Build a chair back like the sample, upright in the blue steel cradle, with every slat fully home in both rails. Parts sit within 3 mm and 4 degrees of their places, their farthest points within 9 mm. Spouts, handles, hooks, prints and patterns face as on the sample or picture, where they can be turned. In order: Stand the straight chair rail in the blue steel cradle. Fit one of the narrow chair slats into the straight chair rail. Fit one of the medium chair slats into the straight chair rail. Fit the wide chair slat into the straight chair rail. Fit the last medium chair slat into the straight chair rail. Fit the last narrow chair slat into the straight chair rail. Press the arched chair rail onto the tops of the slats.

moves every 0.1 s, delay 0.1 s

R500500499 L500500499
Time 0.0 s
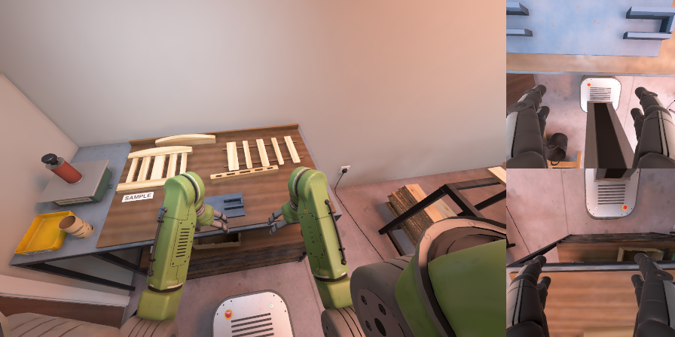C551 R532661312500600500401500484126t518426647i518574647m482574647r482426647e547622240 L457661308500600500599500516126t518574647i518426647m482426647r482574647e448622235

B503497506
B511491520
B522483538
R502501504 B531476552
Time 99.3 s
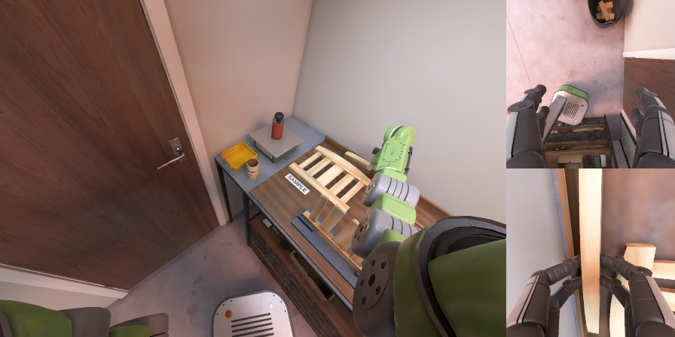C551 R642674382522596516423527442017t518485645i518519646m482519646r482485645e586607308 L340648201500600499447501585126t518574647i518426647m482426647r482574647e410608222

R500475498e500477500 L500477498e500477500
R500477498e501478501 L500480498e500479500
R500485499e501484501 L500487498e500485500
L500495499
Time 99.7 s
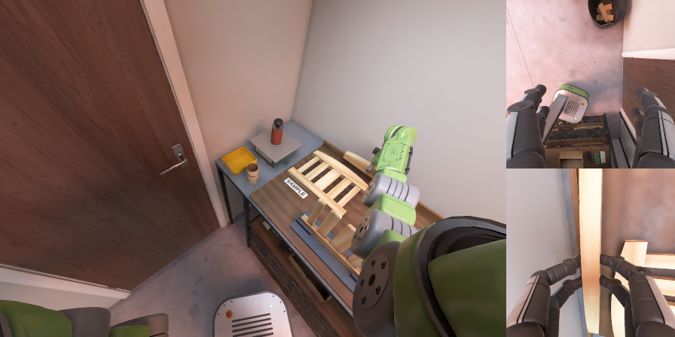C551 R642674382523596516423528442017t518485645i518519646m482519646r482485645e585607308 L340648201500600499447501585126t518574647i518426647m482426647r482574647e410609221

R499498499
hold
hold
hold
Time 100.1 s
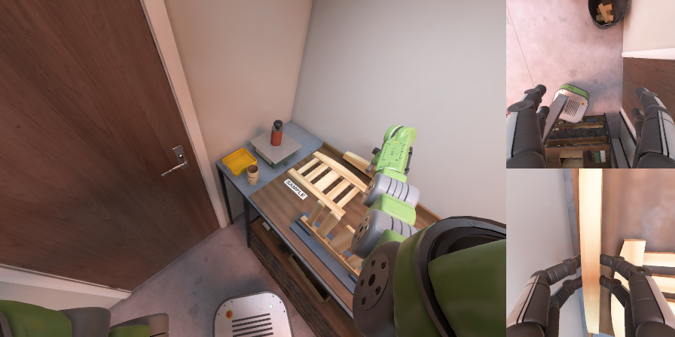C551 R642674382522596516423528442017t518485645i518519646m482519646r482485645e585607308 L340648201500600499447501585126t518574647i518426647m482426647r482574647e410608221

R497493498t500528484r500539475
R493487498500500501500
R486479499 L499500499
R477472499499500501500
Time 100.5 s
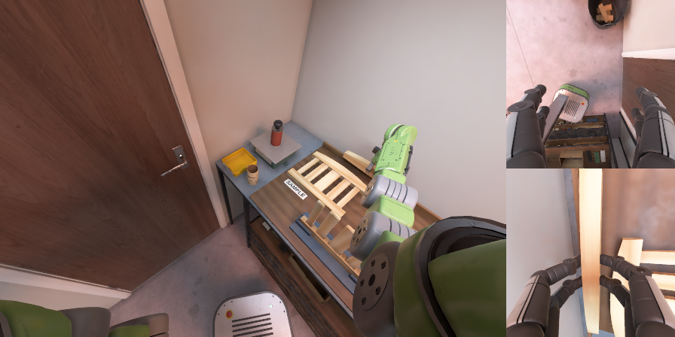C551 R641672382522596516423527442017t519485645i518519646m482519646r482485645e584608307 L340648201500600499447501585126t518574647i518426647m482426647r482574647e410608221

R467468499
R459467499499499501500
R455469498498499502500
R453472498
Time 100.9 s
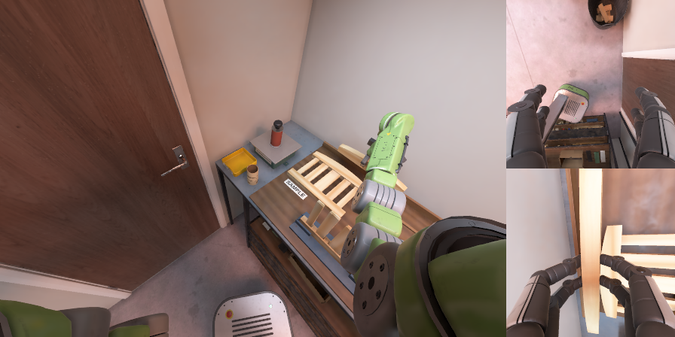C551 R628659382521597516423526441017t519485645i518519646m482519646r482485645e578611306 L340648201500600499447501585126t518574647i518426647m482426647r482574647e410608221

R452474499498499502500
R451474500497499503500
R451474500497499503500
R451476498498499503500
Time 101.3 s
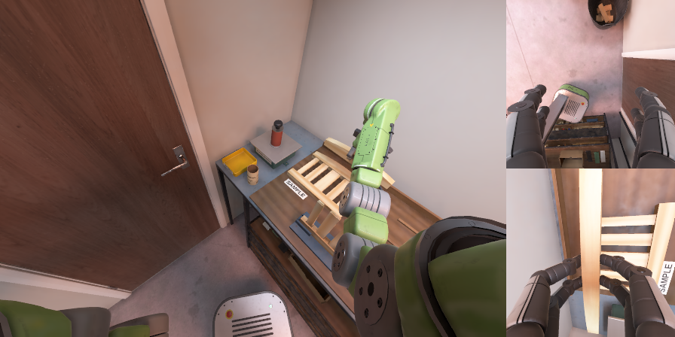C551 R608648382518597513423523440017t519485645i518519646m482519646r482485645e569610305 L340648201500600499447501585126t518574647i518426647m482426647r482574647e410608222

R451477496498500503500t500528485i500456471m500456471r500539476
R450477495498500502500
R450478494498499502500
R449479494
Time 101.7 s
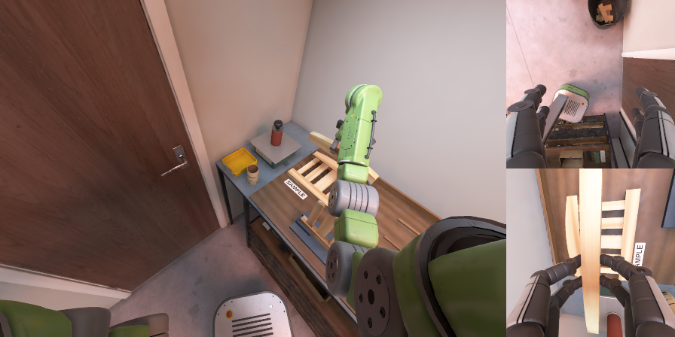C551 R587638381515598511423519439017t519485645i518519646m482519646r482485645e560607305 L340648201500600499447501585126t518574647i518426647m482426647r482574647e410608221

R449479494
R450480493499500501500
R450480492498500502500
R450480492
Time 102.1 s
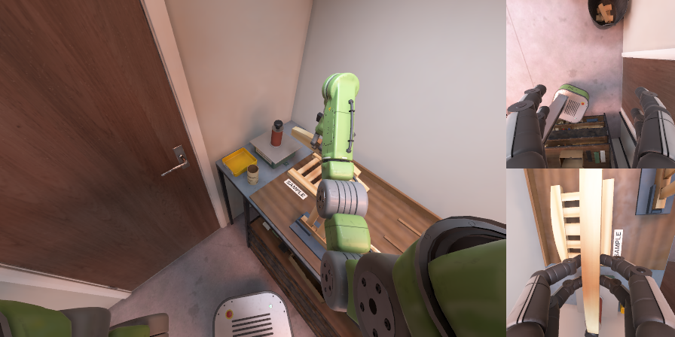C551 R565629378514598510423518438017t519485645i518519646m482519646r482485645e551602303 L340648201500600499447501585126t518574647i518426647m482426647r482574647e410608222

R450481491499499501500
R449483490
R449485490499500501500
R451486489
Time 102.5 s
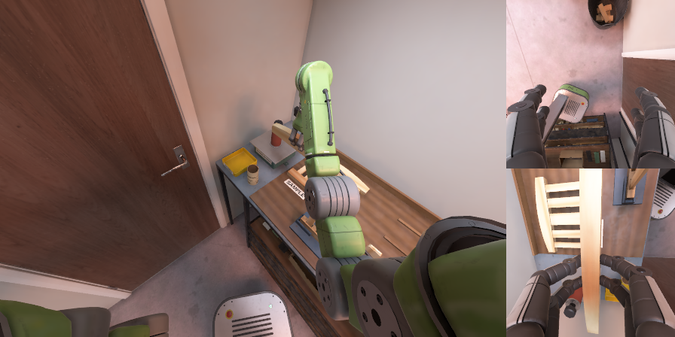C551 R543622375513599509424516437017t519485645i518519646m482519646r482485645e541594300 L340649201500600499447501585126t518574647i518426647m482426647r482574647e410608222

R456490488
R464494489e486486492 Le500501500
R474497491e490490494 Le500502500
R485499493
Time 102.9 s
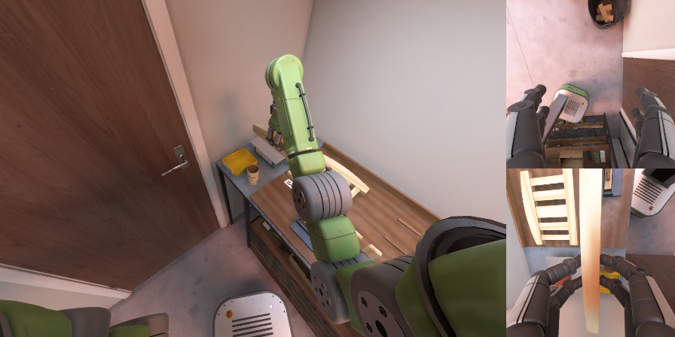C551 R524618370513599508423515438017t519485645i518519646m482519646r482485645e534587297 L340649202500600499447501585126t518574647i518426647m482426647r482574647e411609222

R495501496
R500499498500499501500i500456470m500456470r500539477
R501499499
R501499499500500501500
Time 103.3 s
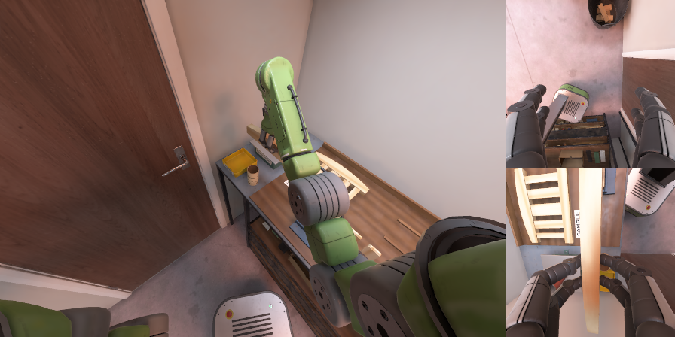C551 R519619369512599508424515437017t519485645i518519646m482519646r482485645e532587296 L340649202500600499447501585126t518574647i518426647m482426647r482574647e411610222

hold
B495497500
B487493500
B477487500
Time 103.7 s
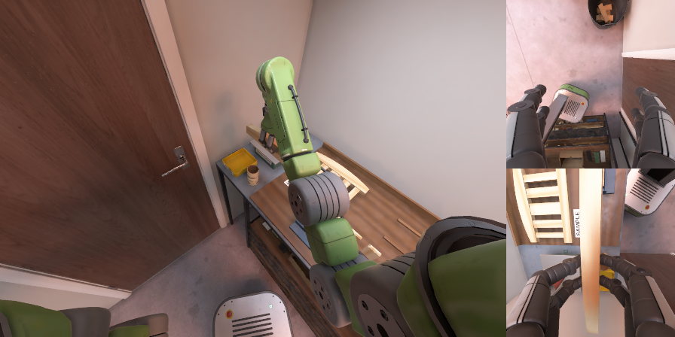C551 R519619369512599508423514437017t519485645i518519646m482518646r482485645e533587295 L340650201500600499447501585126t518574647i518426647m482426647r482574647e411610221

B468482500
B460478500
B454475500
B449471500
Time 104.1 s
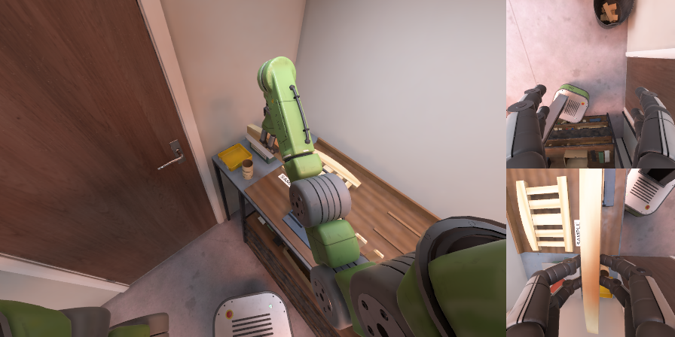C552 R520619368512599508423514437017t519485645i518519646m482518646r482485645e534587293 L341649200500600499447501585126t518574647i518426647m482426647r482574647e412609220

B444469500
B442468500
B441468499
B442468499
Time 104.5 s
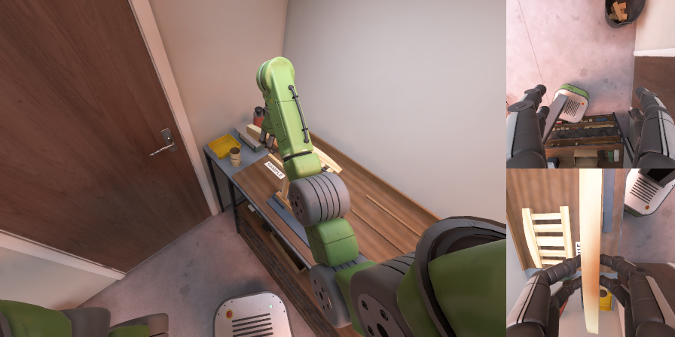C551 R519619369512599508423514437017t519485645i518519646m482518646r482485645e532587295 L340649201500600499447501585126t518574647i518426647m482426647r482574647e411610221

B443468500
B448470500
B453473500
B459477500
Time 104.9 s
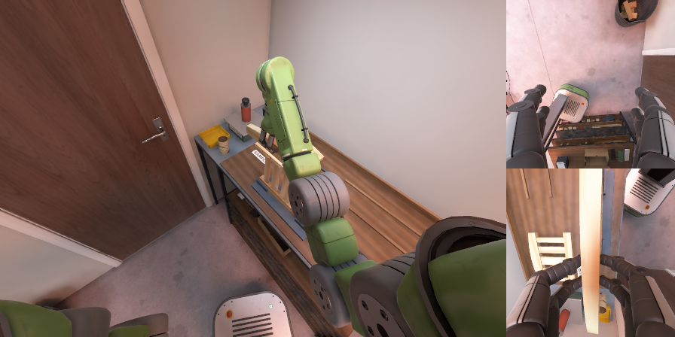C551 R519619369511599508423514437017t519485645i518519646m482518646r482485645e531587297 L340649202500600500447500585126t518574647i518426647m482426647r482574647e410610223

B466482500
B474486500
Rt500527486r499538478 B483491500
hold
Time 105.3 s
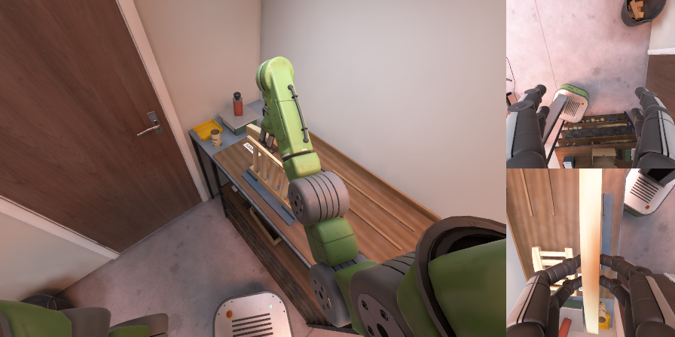C551 R518619369511599509423514437017t519485645i518519646m482518646r482485645e531587297 L339649202500600500447500585126t518574647i518426647m482426647r482574647e409610223

hold
hold
hold
R502499499
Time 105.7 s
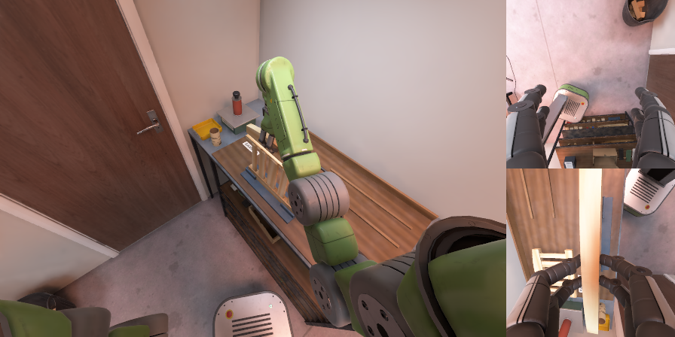C551 R519619369511599508423514437017t519485645i518519646m482518646r482485645e532587296 L340649202500600500447501585126t518574647i518426647m482426647r482574647e410610222

hold
hold
hold
hold
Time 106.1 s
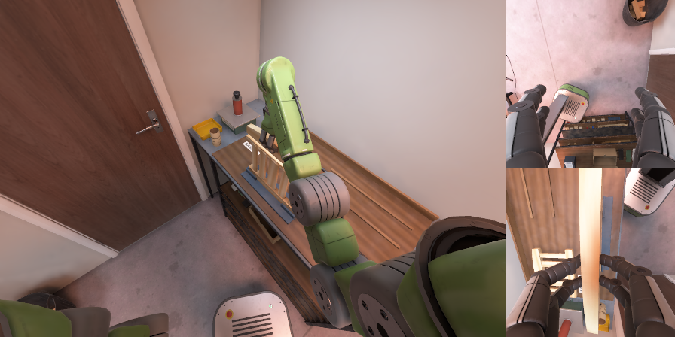C551 R519619369511599508423514437017t519485645i518519646m482518646r482485645e532587296 L340649201500600500447501585126t518574647i518426647m482426647r482574647e411610222

hold
R501503500
R502508499i500456469m500456469
R503513498
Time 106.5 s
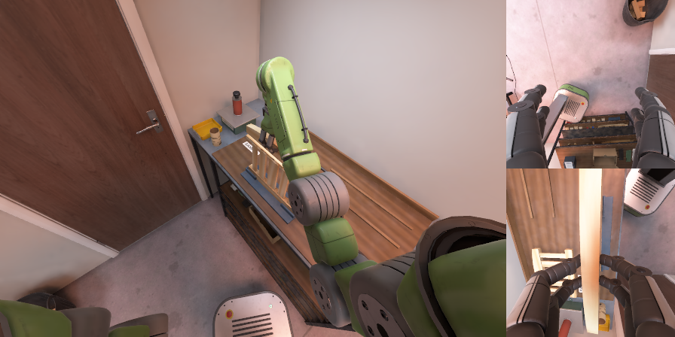C551 R519619369511599508423514437017t519485645i518519646m482518646r482485645e532588296 L340650202500600499447501585126t518574647i518426647m482426647r482574647e411610221

R503516499500499499500
R503514499
R502511499
hold
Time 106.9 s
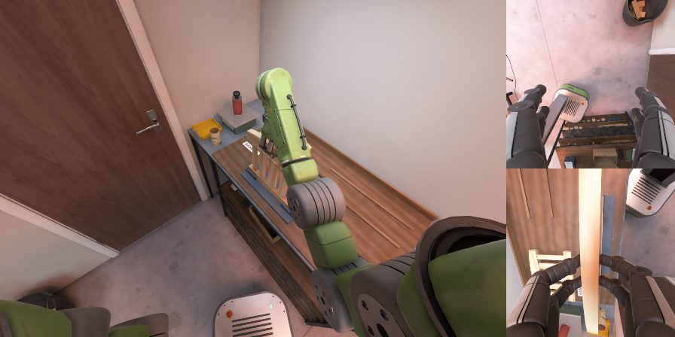C551 R519626369512599508424515437017t519485645i518518645m482518645r482484645e532593296 L340649201500600500447501585126t518574647i518426647m482426647r482574647e410610222

hold
hold
R501499499
hold
hold
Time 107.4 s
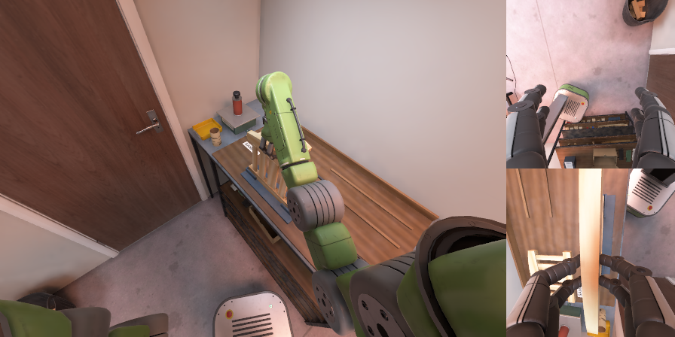C551 R520627369512599508424515437017t519485645i518518645m482518645r482484645e532594295 L340649201500600499447501585126t518574647i518426647m482426647r482574647e411610222

R502500498
R502502497501500499500
R502503497
R501504498
R502505499e501502500
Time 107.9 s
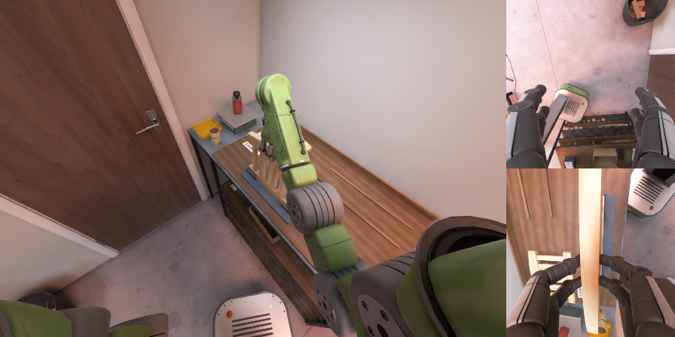C551 R520628369513599509424516437017t519485645i518518645m482518645r482484645e532596294 L340649201500600499447501585126t518574647i518426647m482426647r482574647e411610222

R502506499e501501499
R502507499e501502499
R501508499e501503499
Re500503499
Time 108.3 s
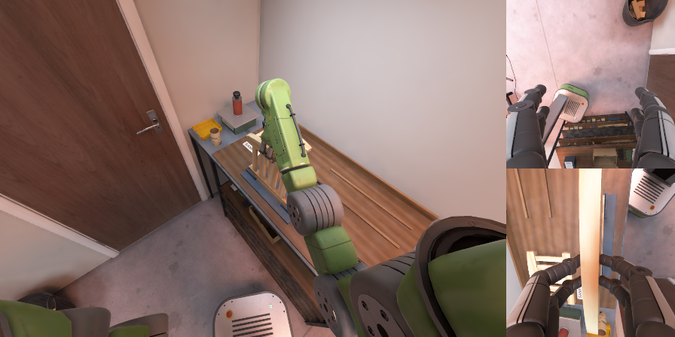C551 R520631369513599509424516437017t519485646i518518645m482518645r482484645e532597294 L340650202500600499447501585126t518574647i518426647m482426647r482574647e411610222

R501502498
hold
hold
R502504499
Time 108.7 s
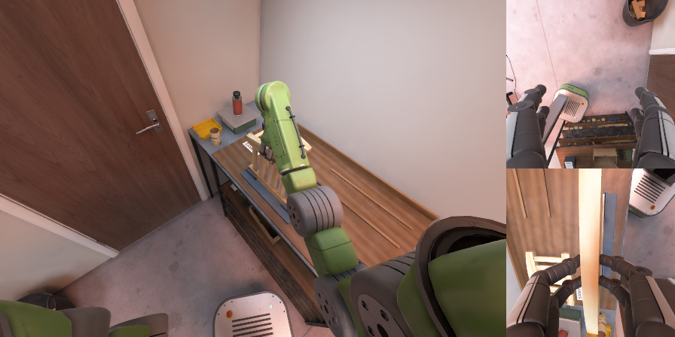C551 R520633369513599509424516437017t519485646i518518645m482518645r482484645e532598294 L340649202500600499447501585126t518574647i518426647m482426647r482574647e411610222

R502509499
R502512498
R502512498
R501514498
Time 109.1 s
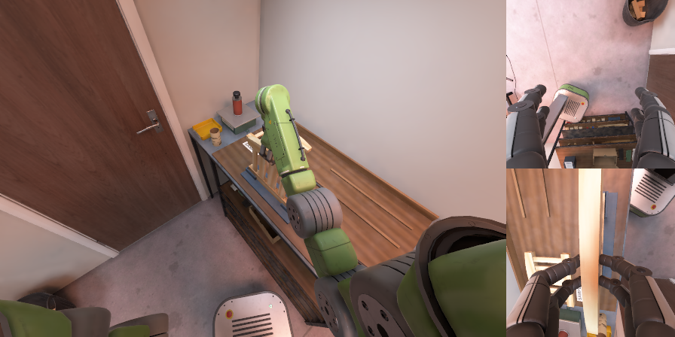C551 R520635369513599510424516437017t519485646i518518645m482518645r482484645e533600294 L340649202500600499447501585126t518574647i518426647m482426647r482574647e411610222

R502515499t499530483i500459475m500459475r500542473
R502515499
R503514500
R503509500
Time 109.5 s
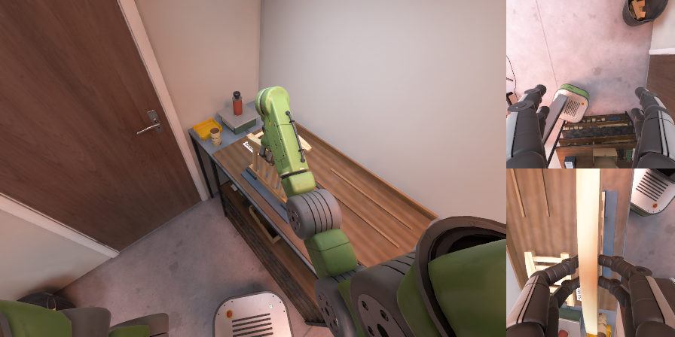C551 R520635370513599511424517437017t518484646i518517644m482516644r482483645e533601295 L340650202500600500447500585126t518574647i518426647m482426647r482574647e411610223

R502504499
R502501499
R502499499
hold
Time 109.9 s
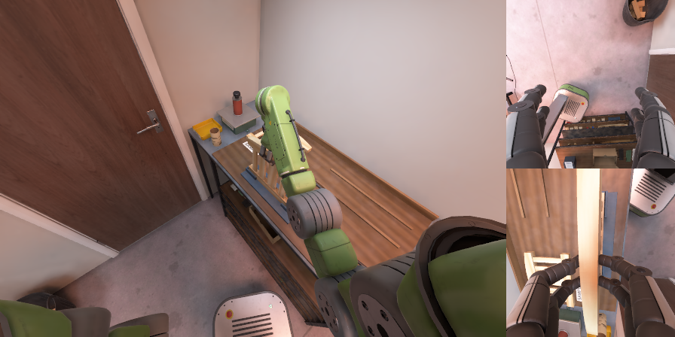C551 R520635369513599509424516437017t518484646i518517644m482517644r482483645e533600294 L340649202500600499447501585126t518574647i518426647m482426647r482574647e411610222

hold
hold
Rt500517492i500477490m500477490r500524489
R502500499t500499500i500499500m500499500r500501500
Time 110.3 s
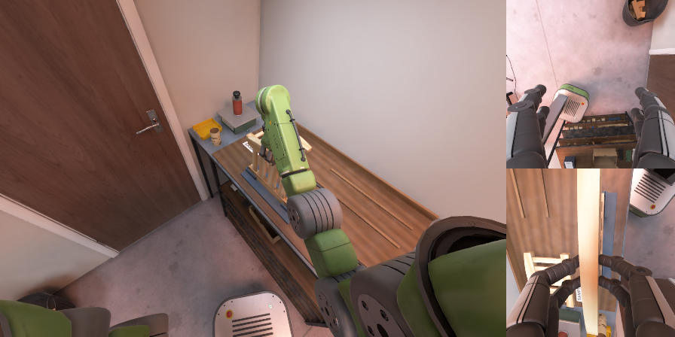C551 R520635368513599509424516437017t518484646i518517644m482517644r482484645e533600293 L340649202500600499447501585126t518574647i518426647m482426647r482574647e411610222

R502501499i500501500m500501500r500499500
R502501499t500499500i500501500m500501500r500499500
R502498499t500499500i500501500m500501500r500499500
R501494499t500498500i500502500m500502500r500499500
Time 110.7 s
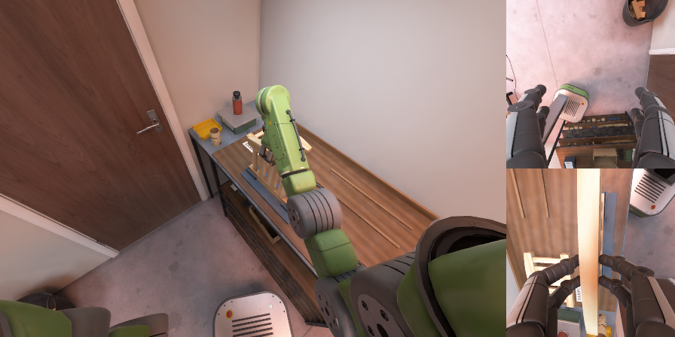C551 R520635369513599509424516437022t518481646i518520645m482519645r482481646e533600293 L340649202500600499447501585126t518574647i518426647m482426647r482574647e411610222

R501491499t500490500i500509501m500509501r500490500
R501489499t500485500i500516501m500516501r500485500
R501482499t500482500i500519501m500519501r500481500
R501475500t500482500i500520500m500520500r500481500
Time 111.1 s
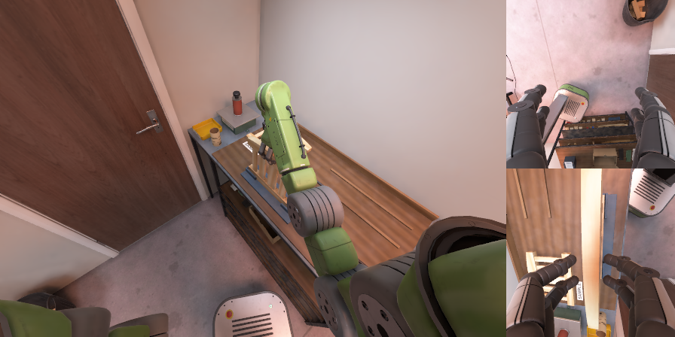C551 R520631368513599509424516437045t518469646i518531646m482530646r482470646e532597294 L340649202500600499447501585126t518574647i518426647m482426647r482574647e411610222

R500470503t500482500i500519500m500519500r500481500
R499468506t500482500i500519500m500519500r500481500
R499467508t500483500i500519500m500519500r500482500
R499469508t500484500i500519500m500519500r500482500
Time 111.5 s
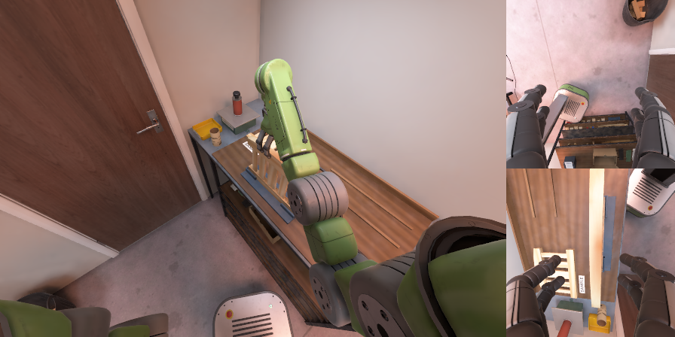C551 R519618371513599509424516437092t518446647i518554647m482554647r482447647e532588296 L340649202500600499447501585126t518574647i518426647m482426647r482574647e411610222

R499476506t500484500i500517500m500517500r500482500
R500484504t500490501
R501492501t500493500i500504500
hold
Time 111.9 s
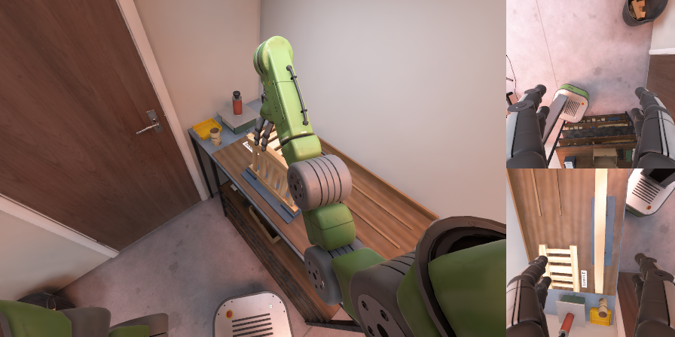C551 R518609373513599509424516437126t518428647i518574647m482574647r482426647e531578300 L340649201500600499447501585126t518574647i518426647m482426647r482574647e411610222

hold
hold
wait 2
R502500499
R503500499
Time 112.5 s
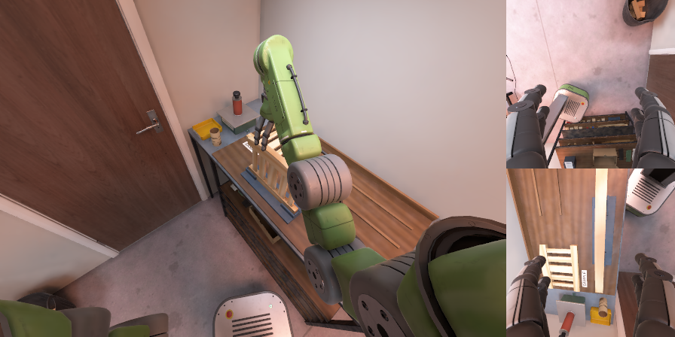C551 R518609373513599509424516437126t518425647i518574647m482574647r482426647e531578300 L340649202500600499447501585126t518574647i518426647m482426647r482574647e411610222

hold
hold
hold
R501500499
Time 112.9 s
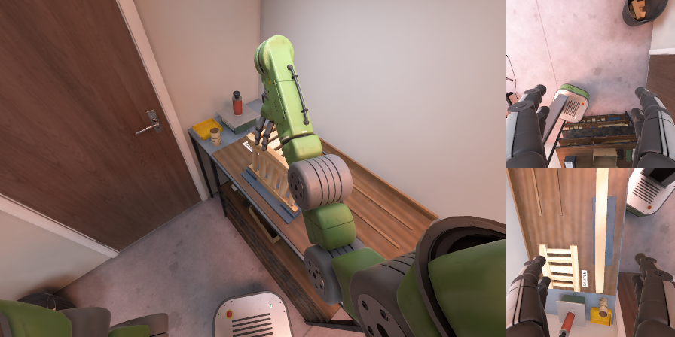C551 R519609373513599509424516437126t518425647i518574647m482574647r482426647e531578300 L340649201500600499447501585126t518574647i518426647m482426647r482574647e411610222

hold
hold
hold
hold
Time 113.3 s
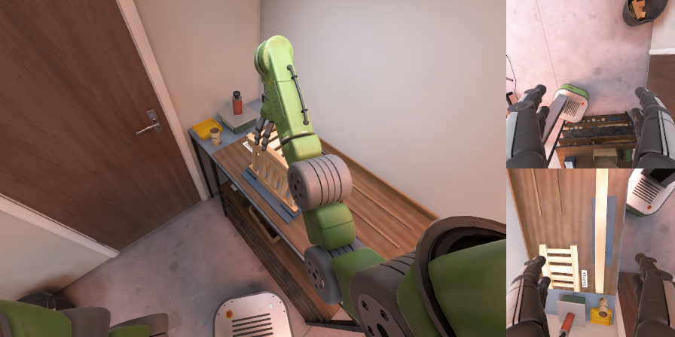C551 R519609373513599509424516437126t518425647i518574647m482574647r482426647e531578300 L340649201500600499447501585126t518574647i518426647m482426647r482574647e411610222

hold
hold
hold
hold
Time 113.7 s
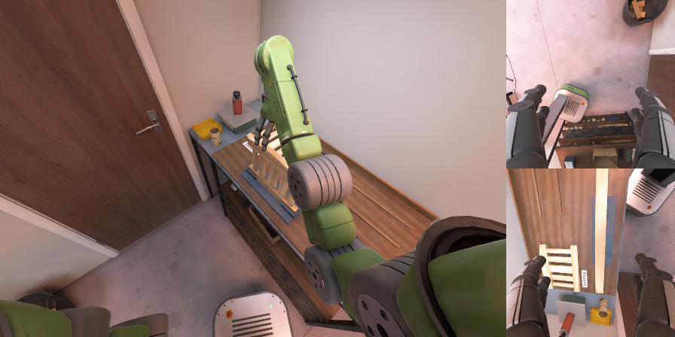C551 R519609373513599509424516437126t518425647i518574647m482574647r482426647e531578300 L340649201500600499447501585126t518574647i518426647m482426647r482574647e411610222

done
